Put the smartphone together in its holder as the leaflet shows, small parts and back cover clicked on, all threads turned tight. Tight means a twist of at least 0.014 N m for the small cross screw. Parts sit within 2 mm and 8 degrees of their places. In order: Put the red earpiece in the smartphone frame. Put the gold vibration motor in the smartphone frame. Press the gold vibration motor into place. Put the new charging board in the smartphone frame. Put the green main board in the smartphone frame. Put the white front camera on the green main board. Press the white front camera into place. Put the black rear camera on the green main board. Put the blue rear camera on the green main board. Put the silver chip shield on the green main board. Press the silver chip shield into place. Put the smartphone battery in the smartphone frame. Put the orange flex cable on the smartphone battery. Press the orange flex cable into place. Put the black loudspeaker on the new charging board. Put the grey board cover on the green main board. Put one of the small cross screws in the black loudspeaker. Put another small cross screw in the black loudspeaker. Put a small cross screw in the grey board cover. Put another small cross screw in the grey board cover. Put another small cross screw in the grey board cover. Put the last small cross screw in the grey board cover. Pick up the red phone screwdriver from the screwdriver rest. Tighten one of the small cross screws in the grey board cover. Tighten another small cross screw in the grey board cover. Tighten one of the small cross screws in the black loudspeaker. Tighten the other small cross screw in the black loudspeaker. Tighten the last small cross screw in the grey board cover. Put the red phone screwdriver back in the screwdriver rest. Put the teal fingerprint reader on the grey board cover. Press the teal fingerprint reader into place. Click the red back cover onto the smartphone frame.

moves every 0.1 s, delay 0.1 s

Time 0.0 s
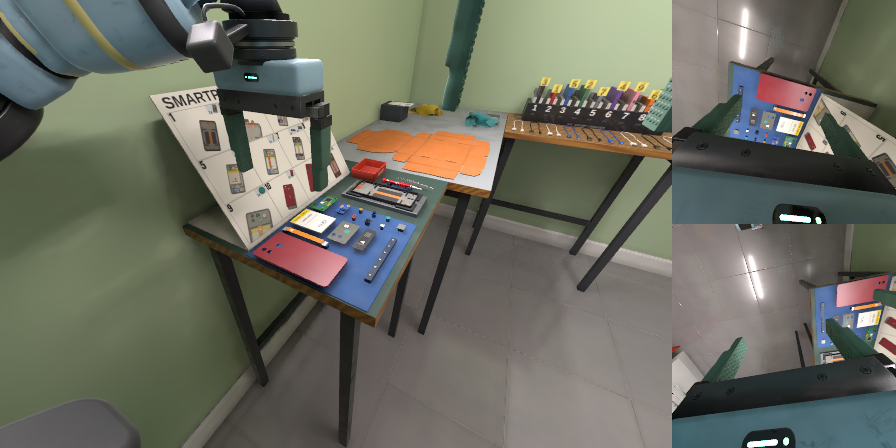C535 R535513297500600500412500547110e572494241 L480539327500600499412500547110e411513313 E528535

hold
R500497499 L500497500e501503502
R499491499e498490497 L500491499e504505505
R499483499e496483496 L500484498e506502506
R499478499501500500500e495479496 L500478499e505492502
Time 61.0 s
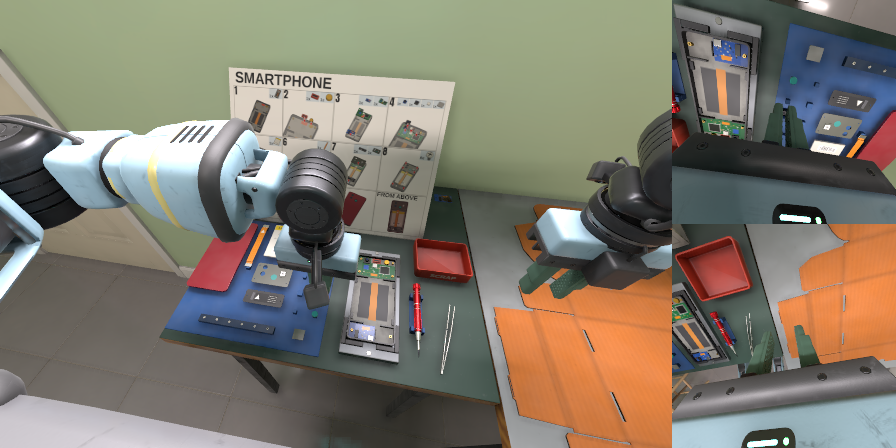C549 R570586292500600500599500483030e629522244 L493603302500600499402500519006e416545305 E509549

L535500522
L534500522500499500500
L528501518500499500500
L520501513
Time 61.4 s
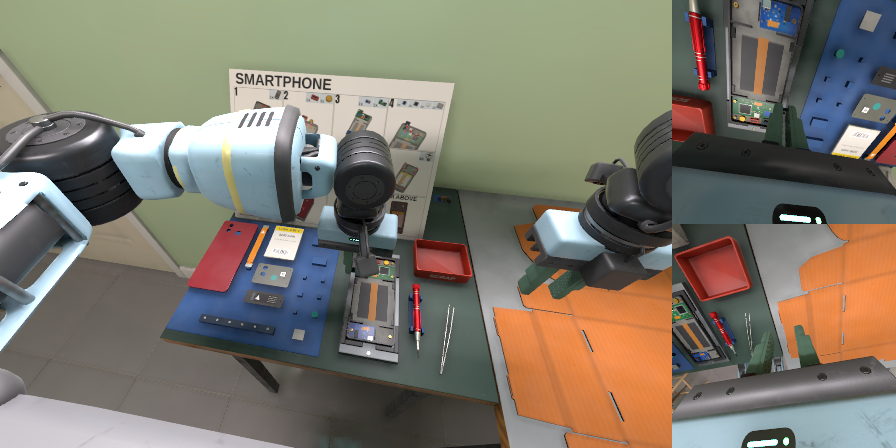C549 R570586292500600500599500483030e629522244 L507604311500600498402500517006e430545306 E509549

L512504508
L506507504
L502506502
hold
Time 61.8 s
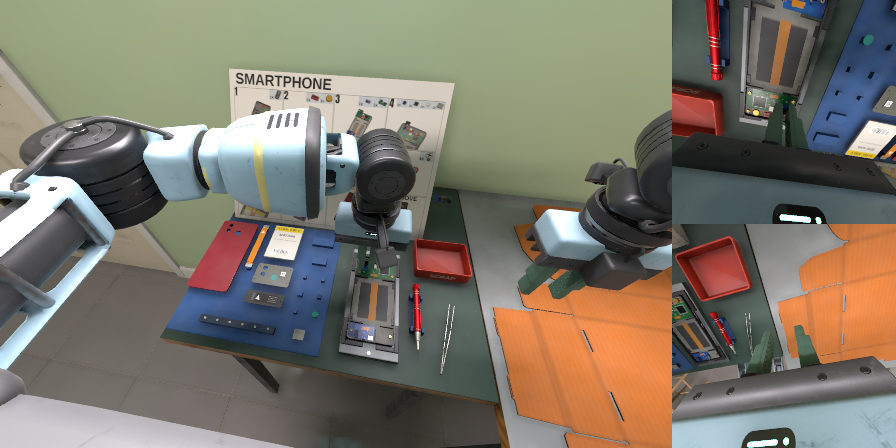C549 R570586292500600500599500483030e629522244 L512606314500600498401500517006e436546307 E509549

hold
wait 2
L501502500500499500500
L501504500499499500500
L500504499
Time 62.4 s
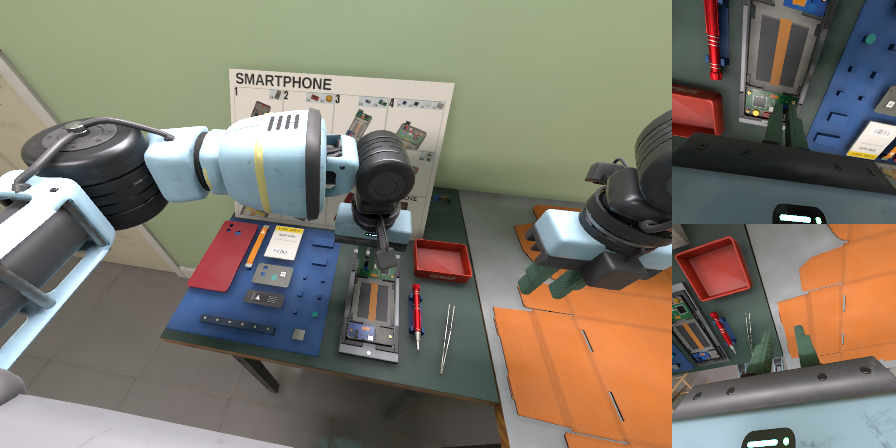C549 R570586292500600500599500483030e629522244 L512606315500600499401500517006e436546307 E509549

L500503500
L500504500
L500505500
L500505500
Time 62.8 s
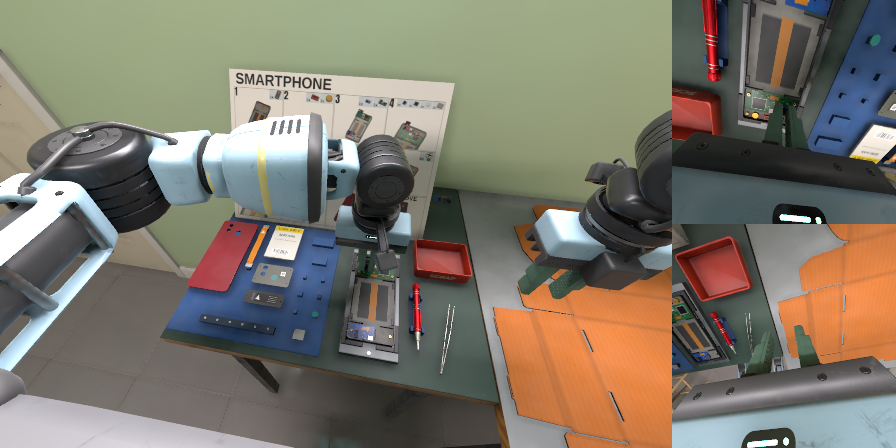C549 R570586292500600500599500483030e629522244 L512608315500600498401500516006e437548306 E509549

L499507500
hold
hold
L500503500
L500501500
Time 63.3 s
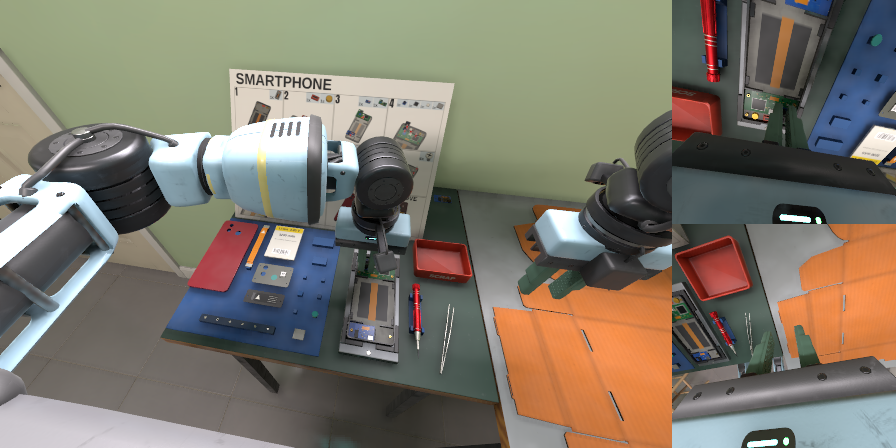C549 R570586292500600500599500483030e629522244 L512608315500600498401501516006e436548307 E509549

L500500500
hold
hold
L500500500500500500506
hold
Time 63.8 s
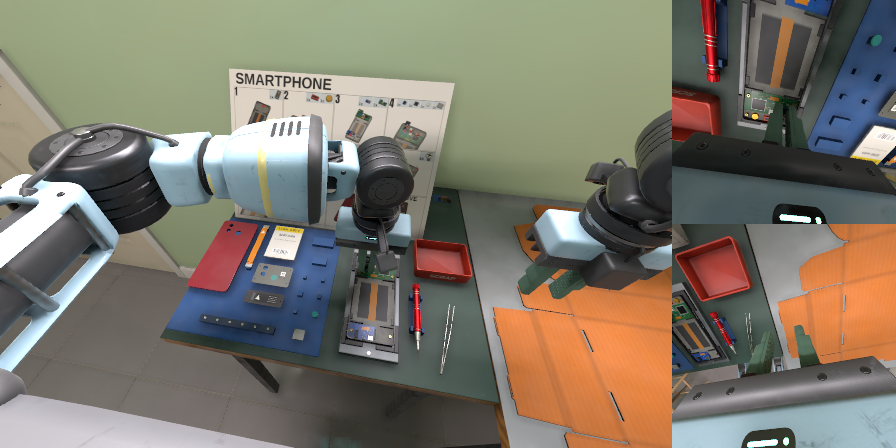C549 R570586292500600500599500483030e629522244 L512608314500600498401500516006e437548306 E509549

hold
hold
L500497500
L500492500
L500491501
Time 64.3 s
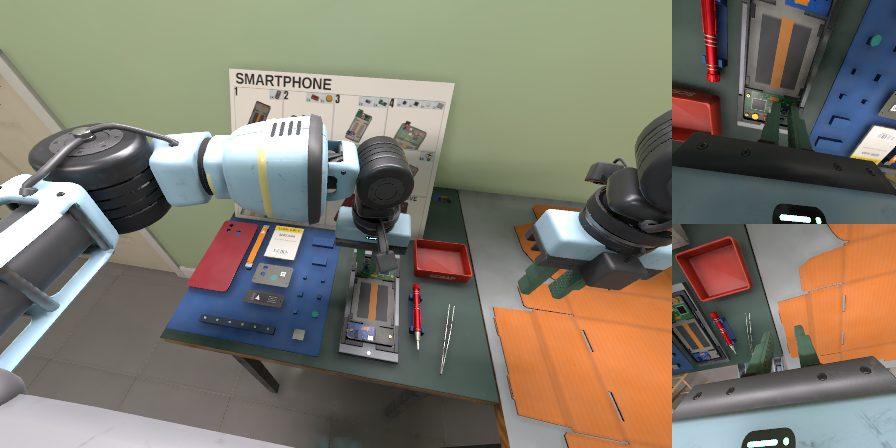C549 R570586292500600500599500483030e629522244 L512608314500600498401500516012e437548306 E509549

hold
L499499500
Le499496500
hold
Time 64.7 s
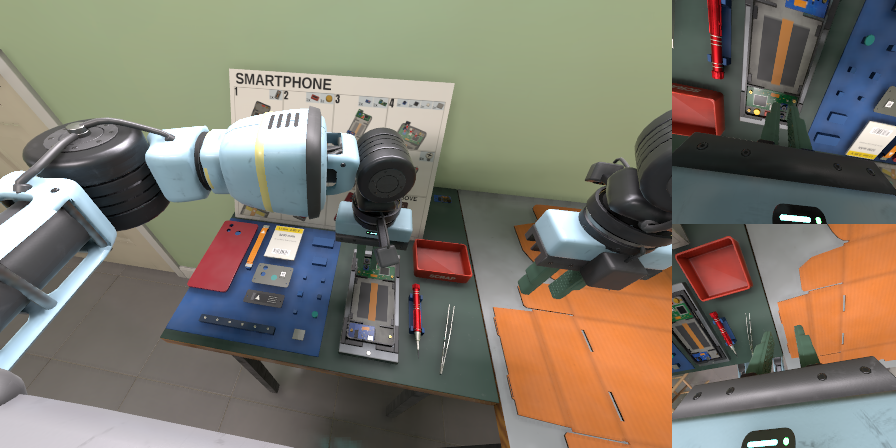C549 R570586292500600500599500483030e629522244 L512605315500600498401500516012e436547306 E509549

hold
hold
L498497498500504500510
L495494495500508500500
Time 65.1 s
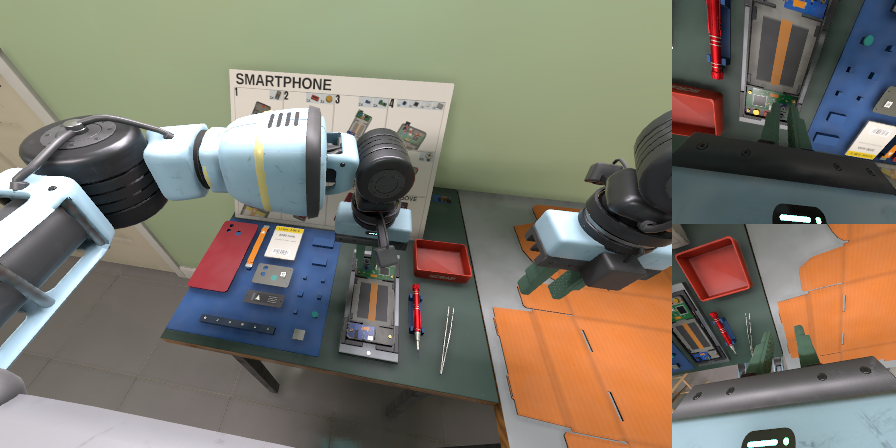C549 R570586292500600500599500483030e629522244 L512606315500600498401500516012e436546307 E509549

L491495490500515500500
L486498485500522500500
L481500480500529500500
L478500477500534500500
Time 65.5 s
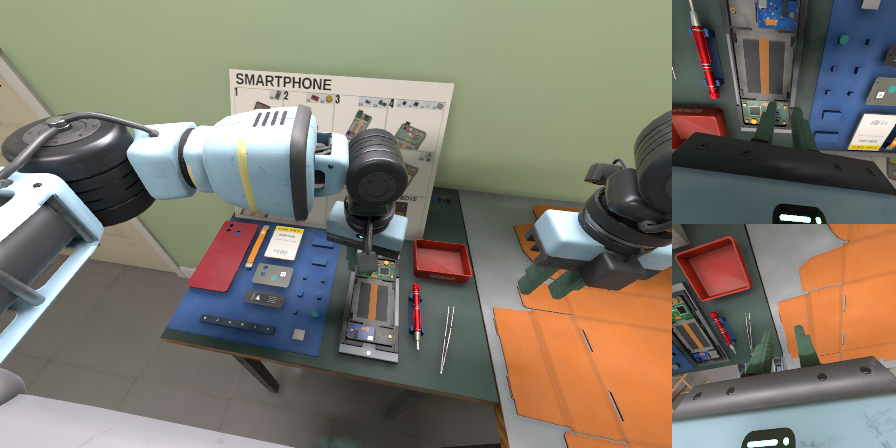C549 R570586292500600500599500483030e629522244 L508604310500600498407500537022e432545307 E509549

L477500476499536500500e477497498
L477500476499536500500e477496498
L477500476500536500500e479499497
L476501476500536500500e479501496
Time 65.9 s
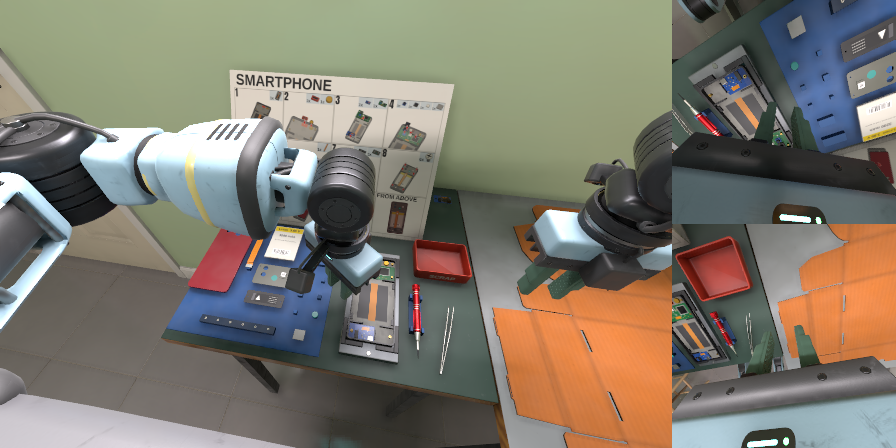C549 R570586292500600500599500483030e629522244 L498604300500600498439501579022e422544306 E509549

L477500476500536500500e480499496
L477501476500535500500e480498496
L480501479500532500500
L484502483500527500500
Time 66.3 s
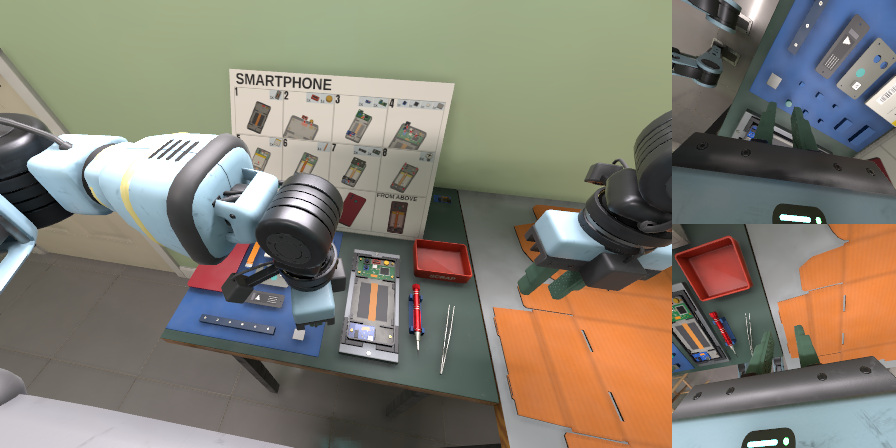C549 R570586292500600500599500483030e629522244 L488604290500600499489501599022e413544304 E509549

L490506489500517500500
L495510494499507500500
L498507498
L499502500500500500500
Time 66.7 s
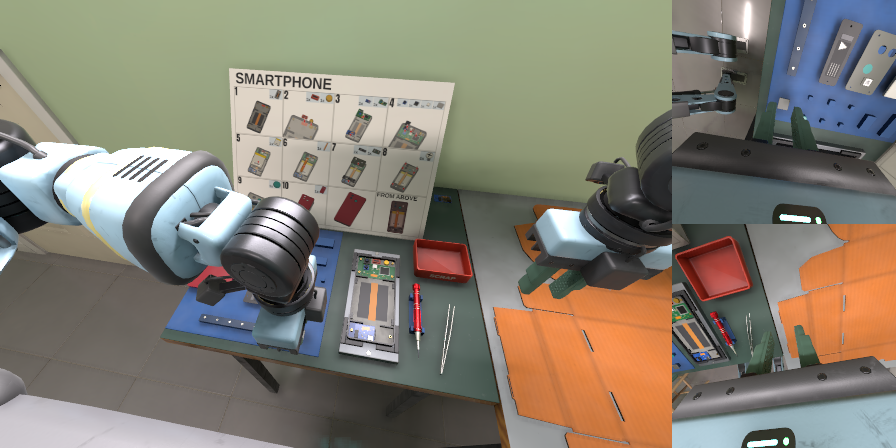C549 R570586292500600500599500483030e629522244 L483606284500600499516501599022e409545303 E509549

hold
L500500500
hold
hold
L500503500
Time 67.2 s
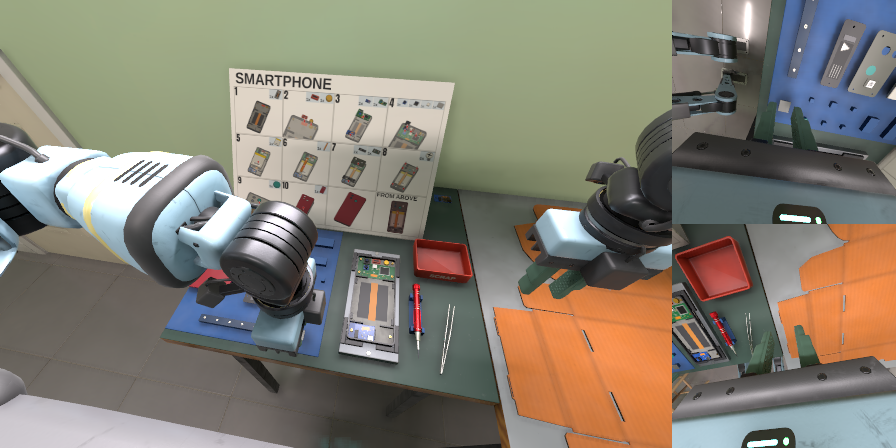C549 R570586292500600500599500483030e629522244 L483607284500600499516501599022e409546303 E509549

L500507500
L500508500
L500507501
L500504500
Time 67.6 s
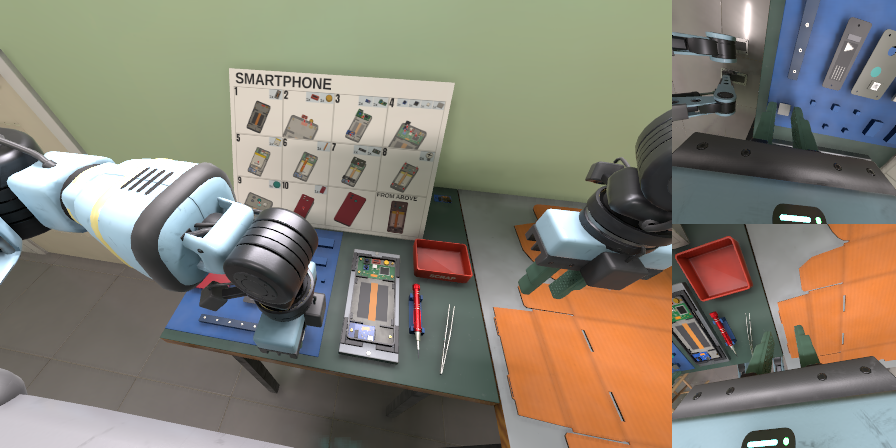C549 R570586292500600500599500483030e629522244 L483609284500600499516501599022e409547303 E509549

hold
L500500500
hold
L500500500500500500497
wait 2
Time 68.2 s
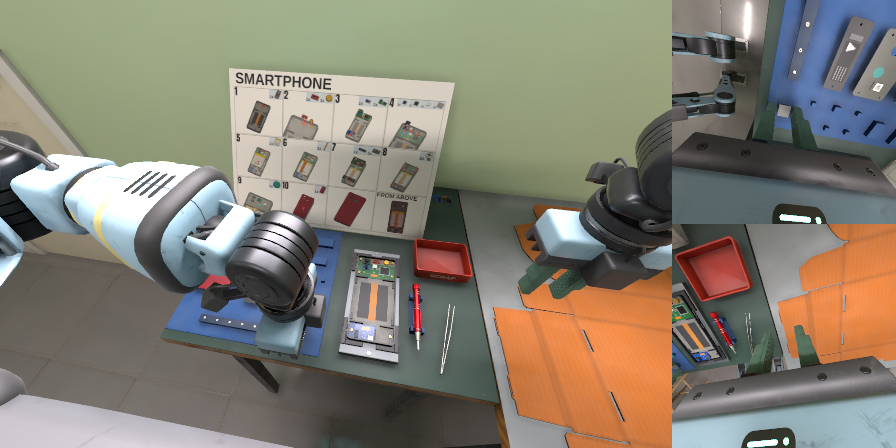C549 R570586292500600500599500483030e629522244 L483610284500600499516501599021e409548303 E509549

L500500500500500500497
hold
L500500500500500500497
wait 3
L500496500
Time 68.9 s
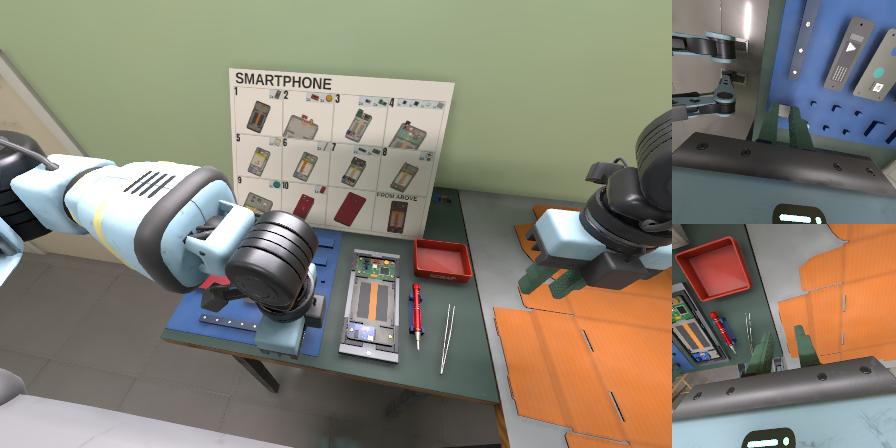C549 R570586292500600500599500483030e629522244 L483610284500600499516501599016e409548303 E509549

L501491501
L503486502
L507485505
L517490513
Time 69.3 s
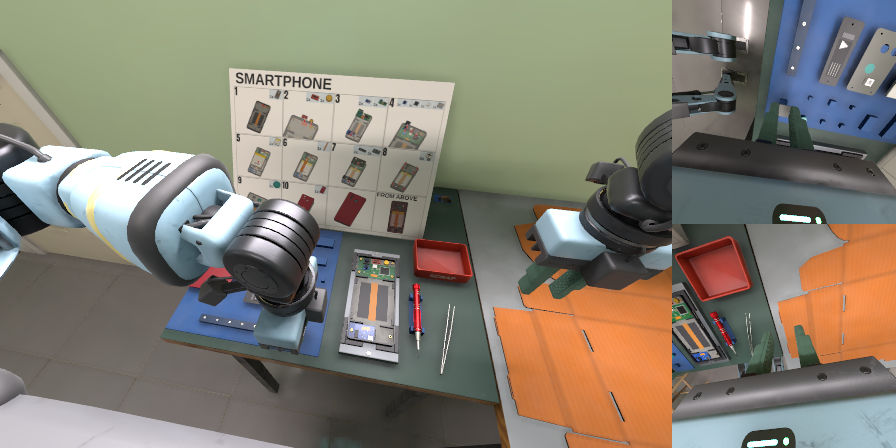C549 R570586292500600500599500483030e629522244 L484605285500600499516501599016e409546303 E509549

L529495522e526493507
L536498527
L538500529
L539500530
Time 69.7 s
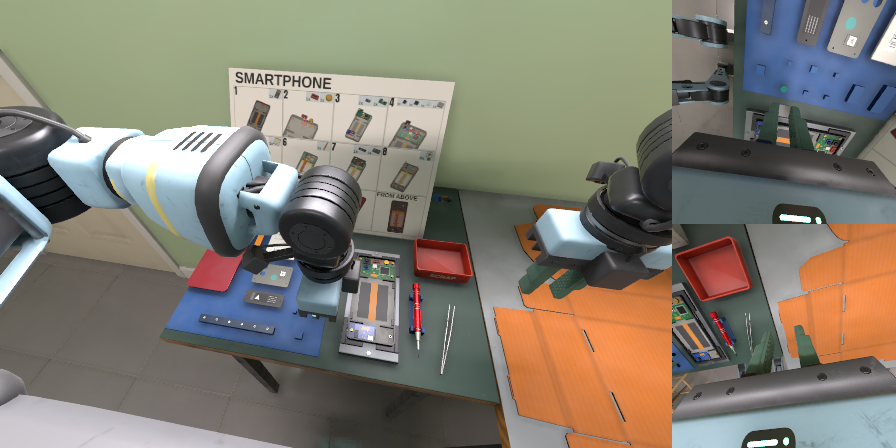C549 R570586292500600500599500483030e629522244 L499603296500600499516501599016e423543306 E509549

L539500530
L538500529
L535501527
L527502521
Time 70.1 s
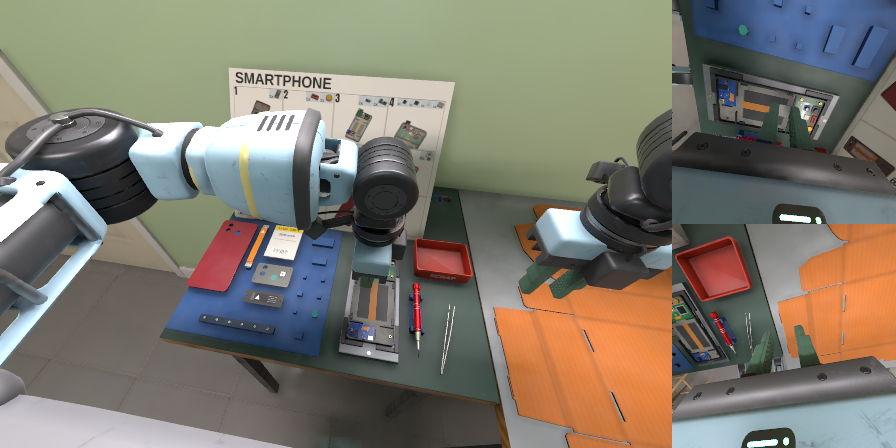C549 R570586292500600500599500483030e629522244 L513603307500600498516502599016e435544307 E509549

L519503515
L511506509
L505509504e506501499
L501507502
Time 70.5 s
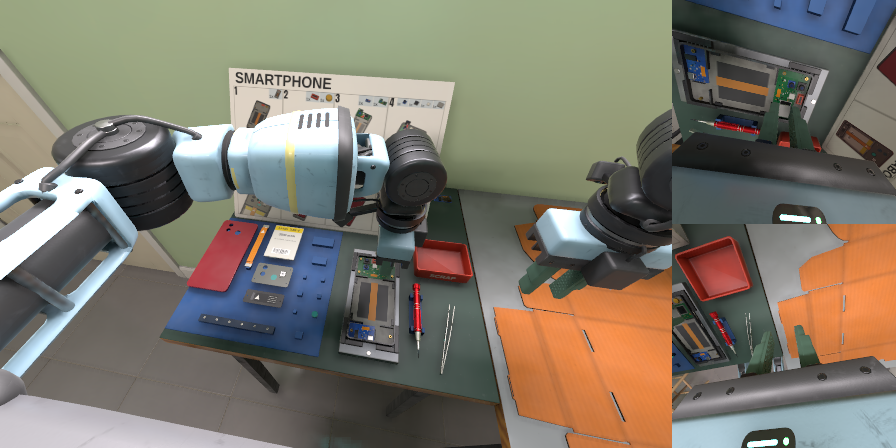C549 R570586292500600500599500483030e629522244 L521605313500600499516501599016e444546306 E509549

hold
hold
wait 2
L500501500
L500503500
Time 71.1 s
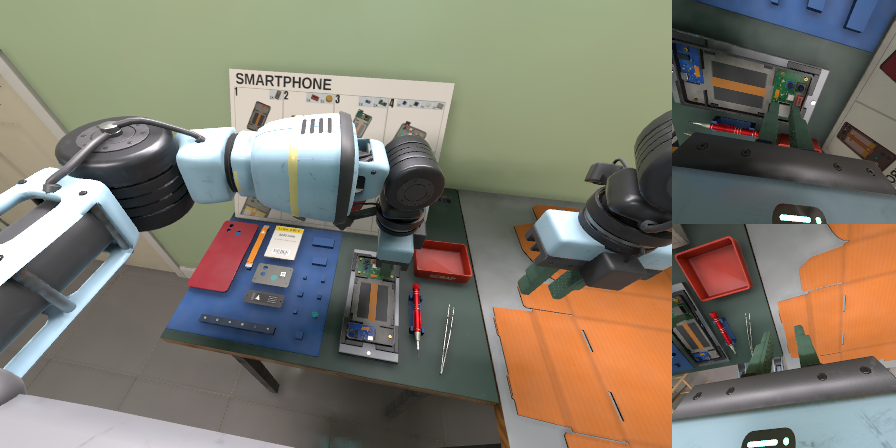C549 R570586292500600500599500483030e629522244 L521607313500600499516501599016e445546306 E509549

L500504499500500499500
L500504499
hold
hold
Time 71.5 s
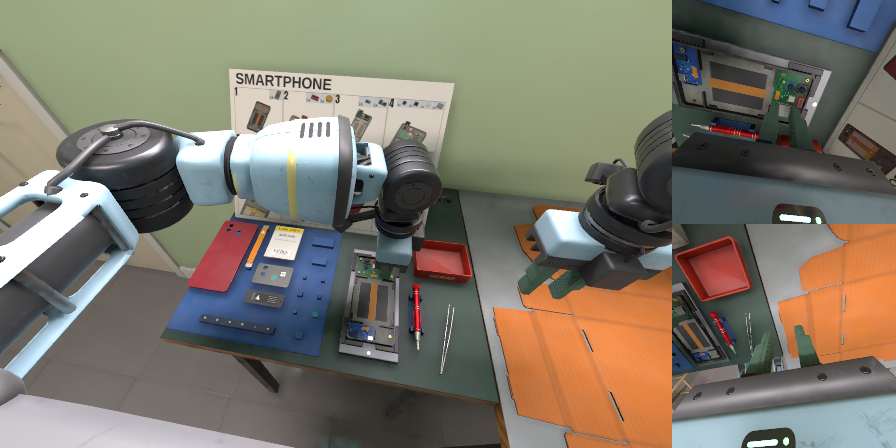C549 R570586292500600500599500483030e629522244 L521608313501600499516501599016e444547306 E509549

hold
L501500501500500500504
hold
L500499500
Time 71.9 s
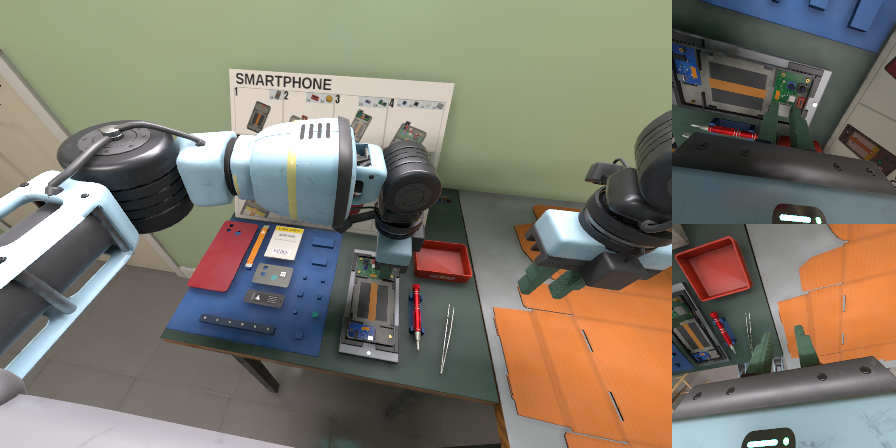C549 R570586292500600500599500483030e629522244 L521608313501600499516501599020e444547306 E509549

L500497499500500501500
L499496496
L498498490
L498501489
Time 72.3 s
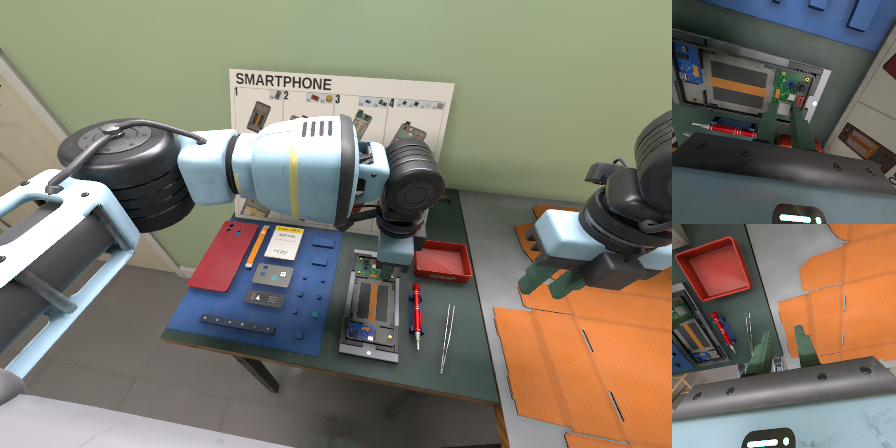C549 R570586292500600500599500483030e629522244 L521607313500600499516501599020e445546306 E509549

L499502494
L500504499
L500505500
L500505500
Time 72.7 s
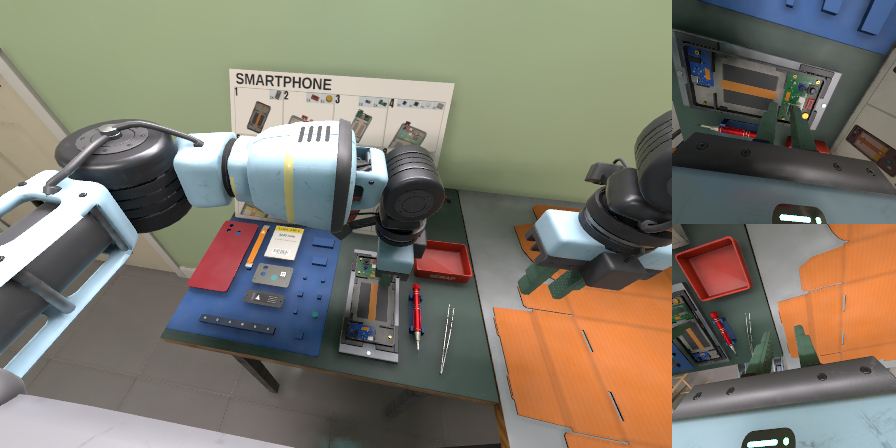C549 R570586292500600500599500483030e629522244 L520608310500600499516501599020e444547306 E509549

L500506500
hold
hold
L500502500
L500495500
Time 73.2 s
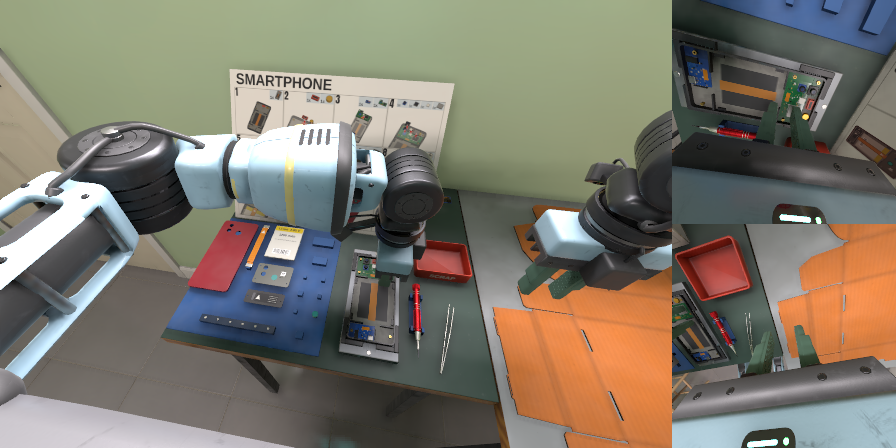C549 R570586292500600500599500483030e629522244 L520609310500600500516500599019e444547306 E509549

L500491500
hold
hold
L500500500
